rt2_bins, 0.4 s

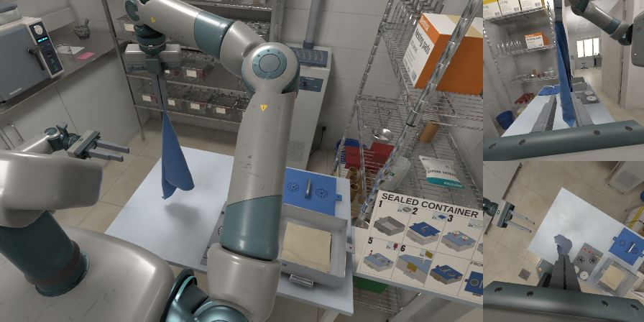R 555 111 498, 7 6 -100, 38 -92 -3, 2. L 554 320 256, 10 -99 -12, -99 -10 0, 35. Base. Camera -52 -285 912, 71 19 -68, 27 -96 2

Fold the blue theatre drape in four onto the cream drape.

0 128 128 128 131 116 180 249 128 128 125 130 127 128 185 128 128 128
